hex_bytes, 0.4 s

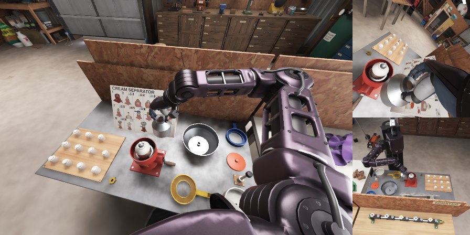R -65 368 303, 1 100 0, -92 1 38, 35, tips 13 14 105, 20 62 105, 5 62 105, -8 36 47, -19 35 43. Base. Head -18 50. Camera 679, 0 77 64, 100 0 0

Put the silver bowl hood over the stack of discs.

B5FABA7C18197F865DBF27F37CF803800800800801819804800800800800800800800800800800800
